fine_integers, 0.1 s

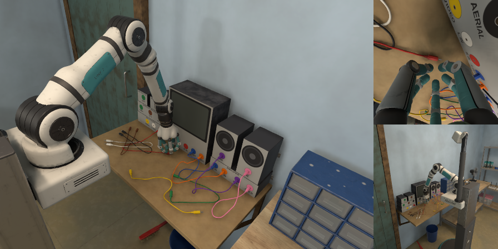R 588 68 56, 8 -11 -99, 4 -99 11, 28, tips 0 -22 147, 21 -7 147, 13 18 147, -13 18 147, -21 -7 147. Base. Camera -96 -623 853, 63 55 -55, 69 -72 7
58758,6827,5635,30268,641,1203,2769,0,-2193,14666,2145,-711,14686,1263,1757,14707,-1301,1770,14688,-2084,-672,14654,0,0,0

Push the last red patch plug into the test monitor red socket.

59282,8020,4932,30251,767,1325,2783,0,-2227,14745,2159,-705,14683,1271,1768,14704,-1314,1773,14685,-2122,-663,14729,-1,0,0
